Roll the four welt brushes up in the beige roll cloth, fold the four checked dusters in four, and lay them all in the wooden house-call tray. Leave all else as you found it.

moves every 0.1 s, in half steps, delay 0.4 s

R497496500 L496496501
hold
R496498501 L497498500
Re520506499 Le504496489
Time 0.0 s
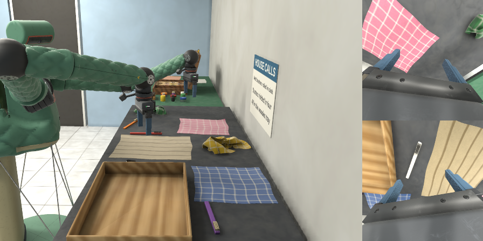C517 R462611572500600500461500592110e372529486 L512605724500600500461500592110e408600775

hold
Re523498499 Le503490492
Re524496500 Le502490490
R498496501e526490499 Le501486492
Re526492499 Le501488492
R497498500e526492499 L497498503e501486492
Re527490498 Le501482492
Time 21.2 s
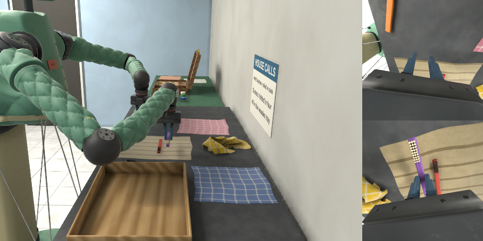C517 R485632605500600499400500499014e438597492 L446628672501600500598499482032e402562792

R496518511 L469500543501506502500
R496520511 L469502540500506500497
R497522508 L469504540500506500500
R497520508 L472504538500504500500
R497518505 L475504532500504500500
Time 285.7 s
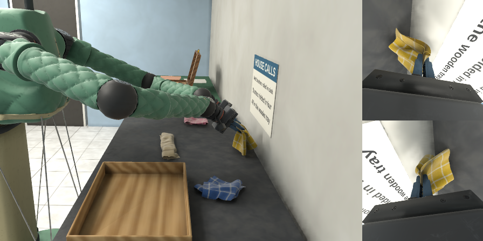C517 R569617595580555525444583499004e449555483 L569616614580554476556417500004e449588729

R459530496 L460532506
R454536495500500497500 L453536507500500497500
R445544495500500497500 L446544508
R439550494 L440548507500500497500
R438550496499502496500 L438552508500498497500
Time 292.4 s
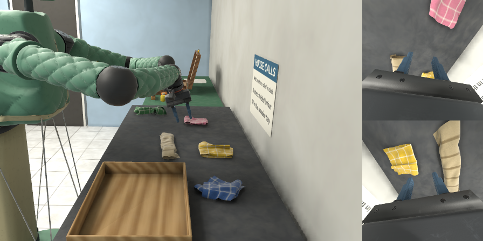C517 R503608607527596505404527499049e452544484 L494606684528596495596473505049e404567789

R478494527498500510500 L464492587504496510500
R477496528499500508500 L464494587502496509500
R475496532499500508500 L463496585501496507500
R473498536499500508504 L460496588501494507505
R470498542501500507500 L455496595499494508500
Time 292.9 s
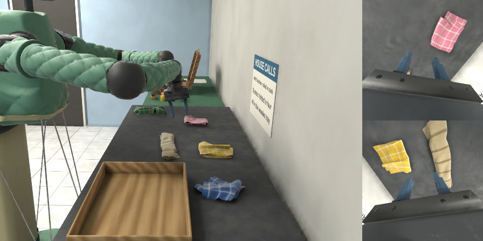C517 R498606614516599500401516499053e457543493 L486604708517599499598483507052e387558800

R466498546501500507500 L449498600499496508500
R462496551500500506497 L446498600501496507497
R461498553498500507500 L445496601501496507500
R461498553501500507500e521506561 L445496598501496507500
R462498554501500507500 L444496597501496507500
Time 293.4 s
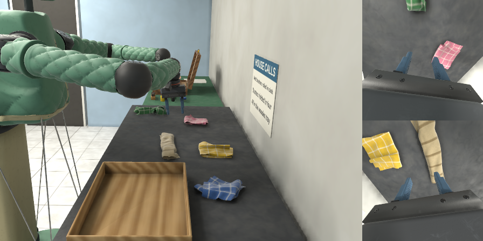C517 R492606624509600500400509500057e461544502 L476604733510600500599490512057e366547808

R464496550500500506500 L447496588500496506500
R465498549500500506500 L450496583500496506500
R470496542501500504500 L457496572
R473496536 L460496561501498504500
R478496527501500502500 L468496546
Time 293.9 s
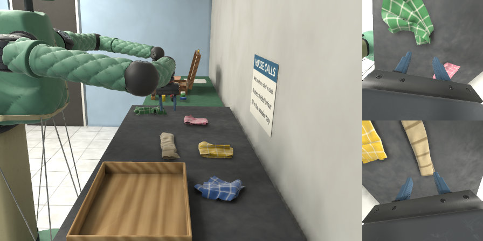C517 R482606639503600500400503500054e466546515 L462604759504600500599496515054e344531812

R485498519501500502500 L478496532500498503500
R491498508 L488496516e498510501
R494498502
hold
hold
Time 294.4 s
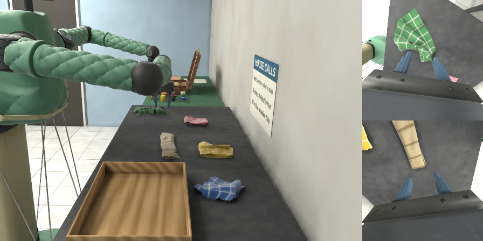C517 R476606649500600500400500500054e468547523 L452604776500600500599499517054e333522812

hold
hold
R499496496 L499494496
hold
R499498496 L499496496
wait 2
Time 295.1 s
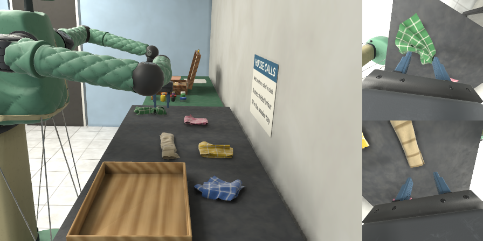C517 R475606650500600500400500500054e468547523 L451604777500600500598500518054e332523812

R497496497
L494500500502504499500
L488510505502512499500
L481522509500520500500
L475532514500526500500
L472538516500530500500
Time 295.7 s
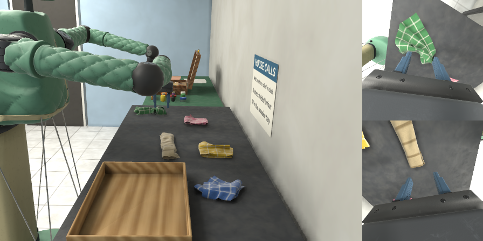C517 R475606649500600500400500500054e468547523 L452604777500600500598500517054e332523812

L469544519500534500500
L470544518500536500500
L469546516500536500500
L473546515500534500500
L476546513500532500500
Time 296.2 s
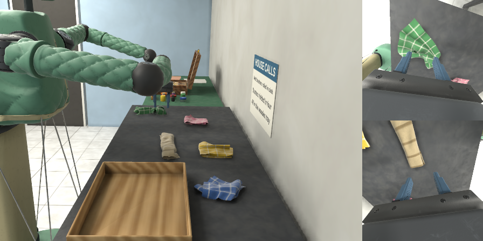C517 R475606649500600500400500500054e468547523 L447612780500600500600500496054e328520811

L481542509502528499500
L482542507502526499500
L485542505500524500500
L489540502500522500500
L490538504500520500500
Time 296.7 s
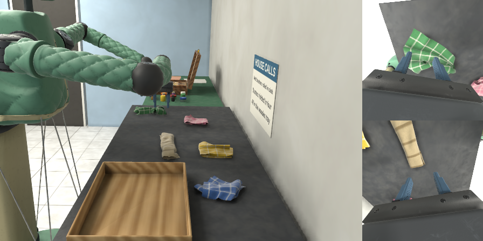C517 R475606649500600500400500500054e468547523 L440625785500600500594500466054e327519811

L491530502500514500500
L494516500502508499500
L496506498502504499500
hold
hold
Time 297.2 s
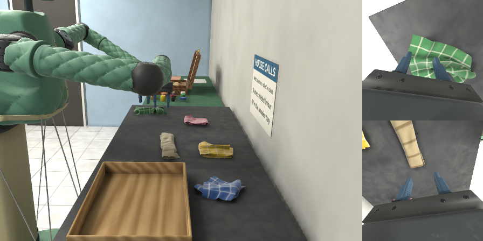C517 R475606649500600500400500500054e468547523 L437637786500600500585500447054e329520811

L499506498
L497516500
L497524500
L496524498
L497520497
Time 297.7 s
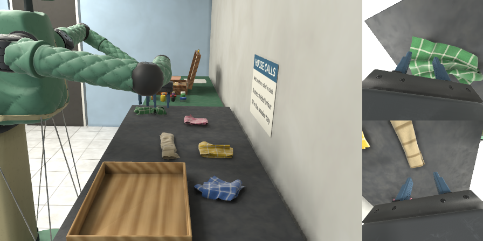C517 R475606649500600500400500500054e468547523 L437639787500600500584500445054e329521811

L499512498500500500500
L499506498
L499504498
hold
hold
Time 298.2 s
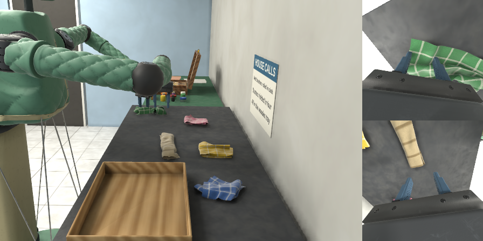C517 R475606649500600500400500500054e468547523 L437646787500600500584500445054e332523812

hold
L499502498500500500493
L500502497500500500490
L502502496
L502502496
L502502496
L500502494
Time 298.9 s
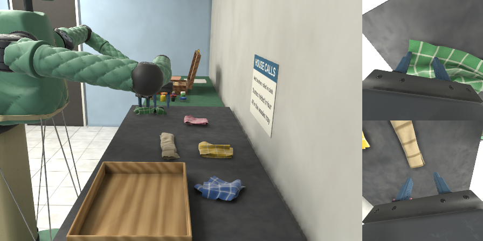C517 R475606649500600500400500500054e468548523 L437646787500600500584500445054e332523812

L500502494499500498490
L502502493499500498490
L502502496500500500490
L503502495500500500490
L503502495500500500496
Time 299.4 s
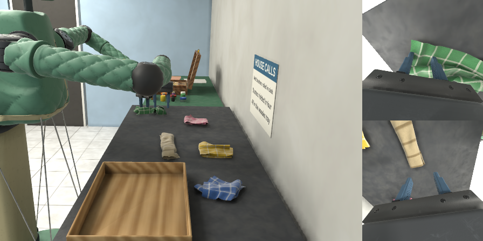C517 R475606649500600500400500500054e468548523 L438646786500600500584500445036e333524812

L500502494499500498490
L500502494
L500502494500500500495
L502502493
L502502493499500498496
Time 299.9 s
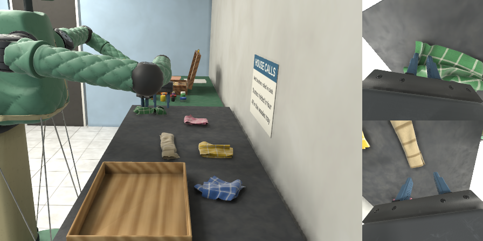C517 R475606649500600500400500500054e468548523 L439646786499600500584501445015e333524812

hold
L500502494500500500495
L503502495
hold
hold
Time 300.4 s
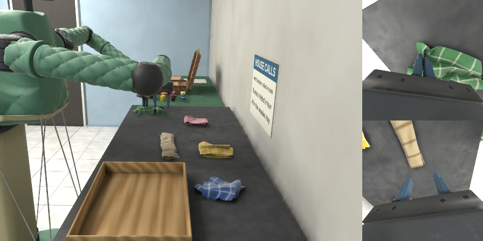C517 R475606649500600500400500500054e468548523 L439646785500600500584500445004e334525812

L499502496
hold
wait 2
R497496500503500500500 L500484494
R497496503508500501500 L502464490
R497496503513500499500 L505442488
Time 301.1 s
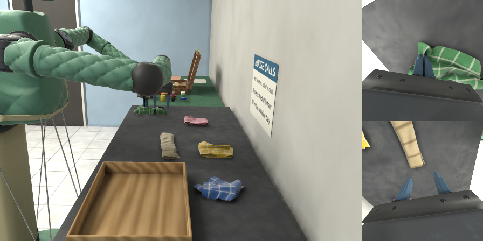C517 R475606649500600500400500500054e468548523 L440646785500600500584501445002e334526812

R494494502516500500500 L507426483
R494494502518500500500 L508420482
R494494505518500500505 L511420480
R495494507521500500500 L514420477e501510502
R494494508524500500500 L516420473500496500500
R495492507524500500497 L518416469500492500500
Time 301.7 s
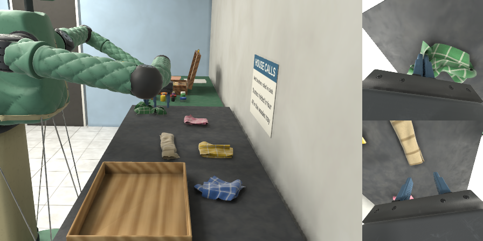C517 R475606650499600509400499500054e466551518 L442634782500600500584500445002e331522812

R494492508526500499500 L518410463500488500500
R494490508526500499500e485532473 L520410456500486500500
R492492509527500500500e483536475 L522408455500484500500
R494490508530500501500e480540477 L523412453498484501500
R494490508530500501500 L522414452498484501500
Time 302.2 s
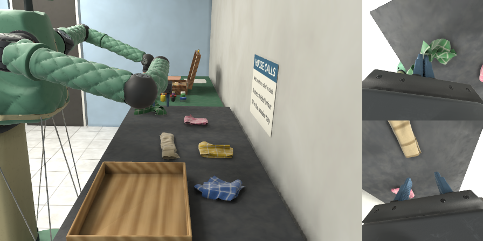C517 R474604653499596529400499499058e462559510 L446613776500600500586500449002e330521812

R494490508530500501500 L520422450500484500500
R495490510530502501504 L520426450500484500500
R492488509528500499500 L518434450500486500500
R492490509528500499500 L518436447500488500500
R494488508528500499500 L518438442500488500500
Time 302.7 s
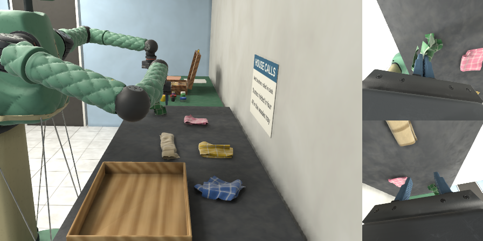C517 R473603655499586552400499499056e456568501 L452590764500600500592500461002e336526812

R494488505527500500500 L518440439500486500500
R494488505527500500500 L519440436500486500500
R494490505526500499500 L519442433500486500500
R494490505524500500500 L518442432500486500500
R494490505521500500503 L518444432500488500500
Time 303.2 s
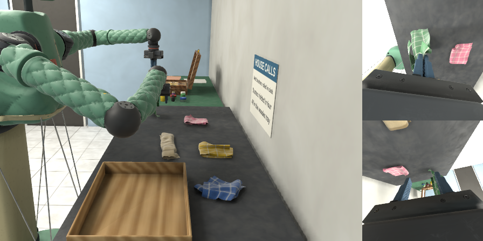C517 R472600658499570571400500500060e449579495 L458574751500600500596500473002e349533812

R494490505518500500500 L518446432500488500500e594522477
R495490504518500500500 L518448432500488500500e592520475
R494492502516500500497e486522496 L515450434500488500500
R494492500513502499500e489518499 L514454437500488500500e581508472
R496492501510502499500e493514501 L513458441500490500500e570486477
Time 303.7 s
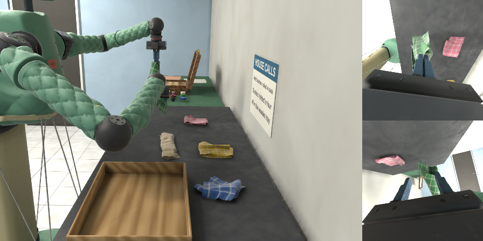C517 R471598660499554584400499499063e443588492 L463560734500600500599500485002e370540808

R496496501508500501500 L509464447500490500500e555472481
R496494501 L509468452500492500500e552480481
L507474459498492501500e544486483
L507480468e535484485
L504482478499496498500e522480492
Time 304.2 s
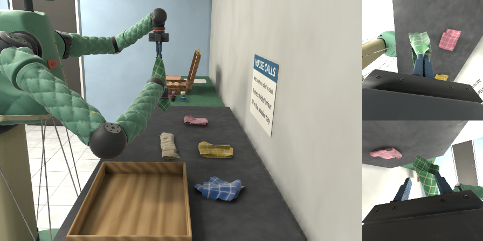C517 R470597661500544590400499500060e440593491 L467549718500600500600500495002e388538802

L498492486e515494493
hold
hold
hold
hold
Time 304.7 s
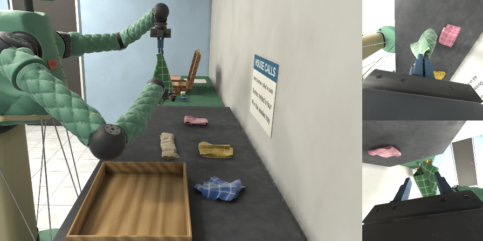C517 R470597661499542591400499500060e440593491 L470544710500600500600500500002e394533800

hold
hold
hold
hold
hold
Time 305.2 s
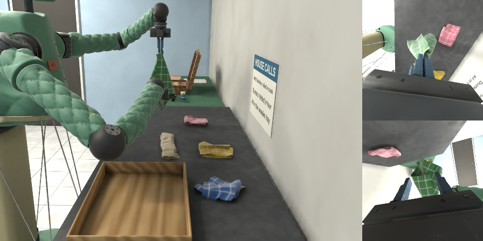C517 R470597661499542591400499500060e440593491 L470544709500600500600500500002e394533800

hold
hold
hold
hold
hold
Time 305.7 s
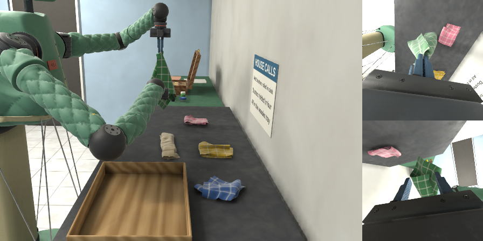C517 R470597661499542591400499500060e440593491 L470544709500600500600500500002e394533800

hold
hold
hold
hold
hold
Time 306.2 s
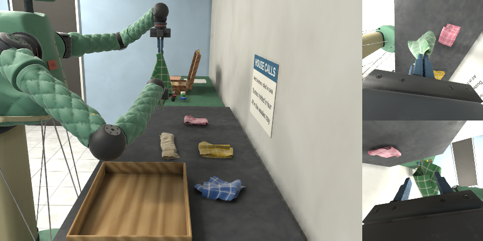C517 R470597661499542591400499500060e440593491 L470544709500600500600500500002e394533800

hold
hold
hold
hold
hold
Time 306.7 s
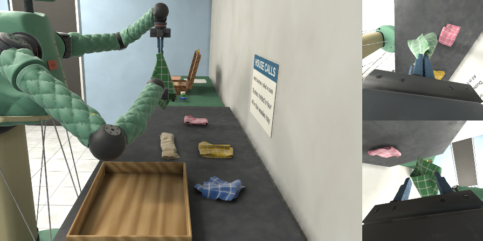C517 R470597661499542591400499500060e440593491 L470544709500600500600500500002e394533800

hold
hold
hold
hold
hold
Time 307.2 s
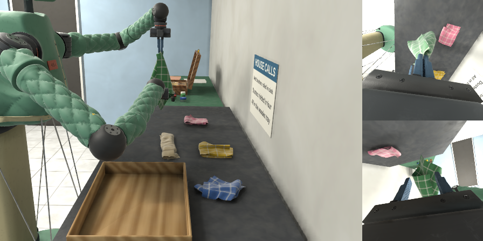C517 R470597661499542591400499500060e440593491 L470544709500600500600500500002e394533800

hold
hold
hold
hold
hold
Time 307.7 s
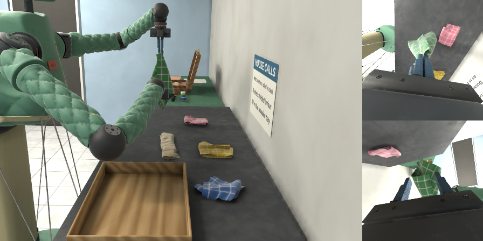C517 R470597661499542591400499500060e440593491 L470544709500600500600500500002e394533800

hold
hold
hold
hold
hold
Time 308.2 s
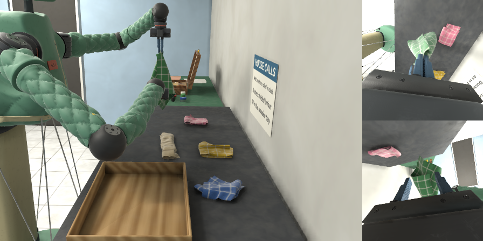C517 R470597661499542591400499500060e440593491 L470544709500600500600500500002e394533800

hold
hold
R500494503503500500503 L497496497500492500500
R499492508504500499500 L497496497500486500500
R500490516507500499500 L499496498500480500500
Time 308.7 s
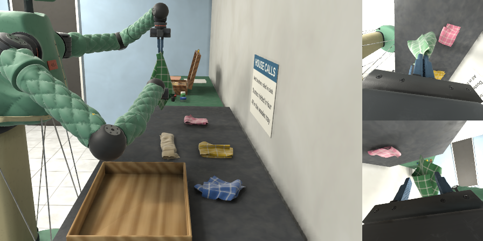C517 R470597661499542591400499500060e440593491 L470544709500600500600500500002e394533800

R501488520508500501494 L497496500500474500500
R504486523510500499500 L496496498500470500500
R504484523510500499500 L497496497500466500500
R504482526511500501500 L497496497500462500500
R505482527513500499500 L497496497500462500500
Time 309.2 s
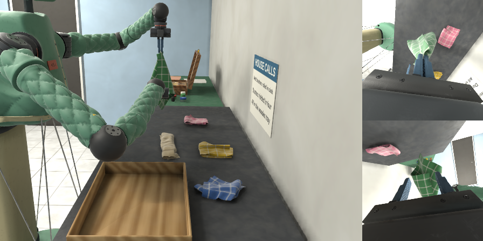C517 R471596664499539592400499500063e440595493 L470544710500600499599500511002e394533800

R505482530513500499500 L497496497500462500500
R505480530513502499496 L497496497500462500500
R506480529513502499500 L497496497500460500500
R505482527513500499500e502514533 L497498497502462499500
R504484526511500501500 L497496497502466499500
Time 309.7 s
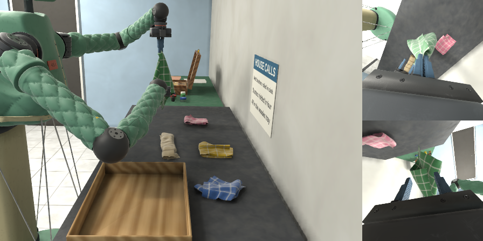C517 R473592671499530595400499499057e441600500 L470543710500600499591500542002e394533800

R504484523510500499500 L497496497500468500500
R500486521510500499500 L496498495500470500500
R502486517508500501497 L497496497500474500500
R502490511506500500500 L497496497500482500500
R501490507504500499500 L497496497500488500500
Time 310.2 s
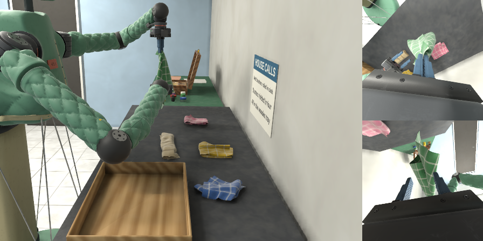C517 R475588679500520598400499500053e442603506 L470543710500600500571500570002e394532800

L497496497500492500500
R496496501
hold
hold
R497496497
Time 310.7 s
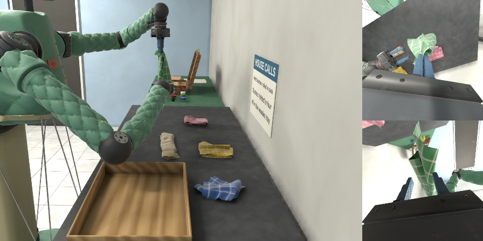C517 R476586683499514599400500499050e442606510 L470544710500600500558500582002e394532800

hold
hold
hold
hold
hold
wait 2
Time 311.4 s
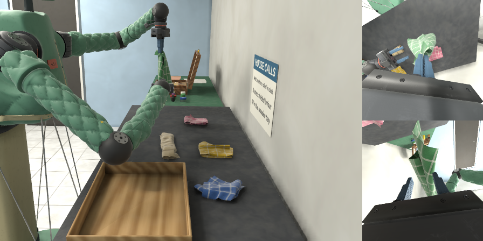C517 R476586683499514599400500499050e442606510 L470543710500600500557500582002e394532800

Re514478498
Re532444488
Re541422483
Re539420487
Re536422493
Re531430497
Re526440499
Re521450503
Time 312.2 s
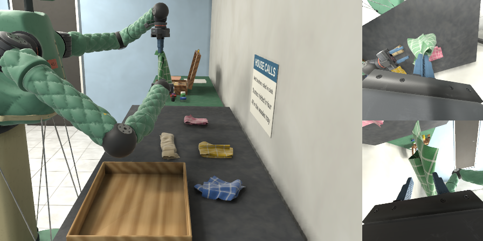C517 R476586683499514599400500499050e449590506 L470543710500600500557500582002e394532800

Re517462507
Re511476506
Re508486509
hold
Re504500507
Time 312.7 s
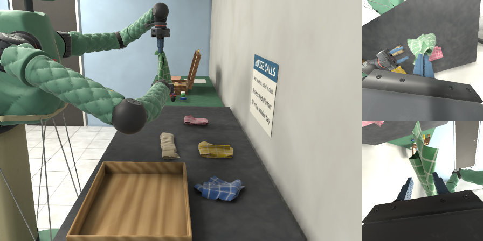C517 R476586683499514599400500500050e456570504 L470543710500600500557500582002e394532800

hold
Re502504509
hold
hold
hold
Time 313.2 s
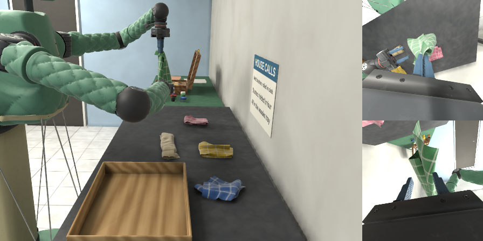C517 R476586683499514599400500499050e459563504 L470543710500600500557500582002e394532800

hold
R496496498500502500500 L497496497500494500500
R495496497500504500503 L497496497500488500500
R493496495 L496496498500482500500
R493498495500504500500 L496498498500480500500
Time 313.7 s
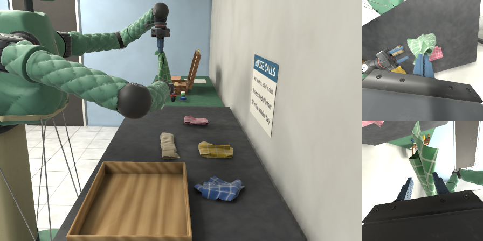C517 R476586683499514599400500499050e459562504 L470543710500600500557500582002e394532800

R492498494500504500500 L497496497500478500500
R490496495500504500495 L497496497500474500500
R490496495500504500500 L497496497500470500500
R492496497500506500500 L497496497500468500500
R490498495500506500500 L497496497500468500500
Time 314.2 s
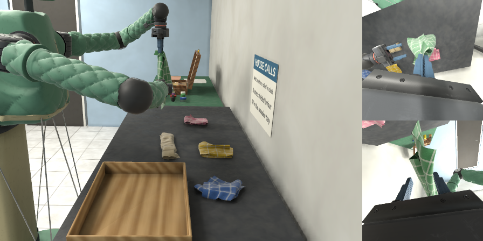C517 R475586682503514599400499503053e460556504 L470544710500600500544501590002e394532800

R489496496500506500500e502498506 L497496497500468500500e506496498
R489498496500506500500e508476512 L497496497502466499500
R489496496502508499500e510464515 L497496497502464499500
R490496495500508497503e508472512 L496496498500464500500
R489500496500506500500e506482513 L496496498500462500500
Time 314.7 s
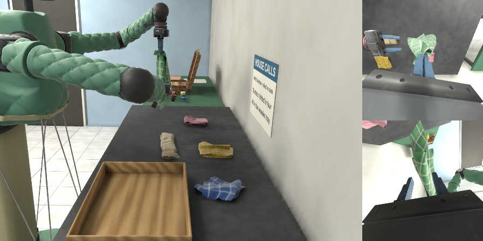C517 R473586681507514599400499508048e461549504 L470544710500600499517501599002e393531800

R489498496500506500500e506482513 L497496497500462500500
R489496496500506500495e505486509 L497498497500464500500
R490498495500508500500e505490512 L497498497500464500500
R492496497500508500494e505488509 L497496497500466500500
R490498498500506500500 L497494497500466500500
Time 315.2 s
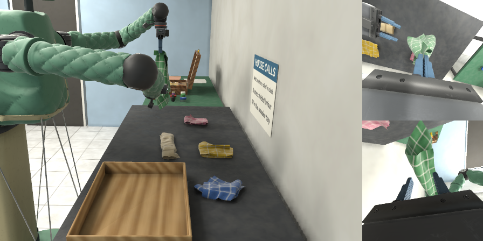C517 R471586681514514598401500514051e464537508 L470543710500600500484500599002e393530800

R490498498500506500500 L497496497500466500500
R490498498500506500500 L497496497500468500500
R492498499500506500500 L497496497500468500500
R492498499500506500500 L497496497500466500500
R491496502500508500503 L497496497500464500500
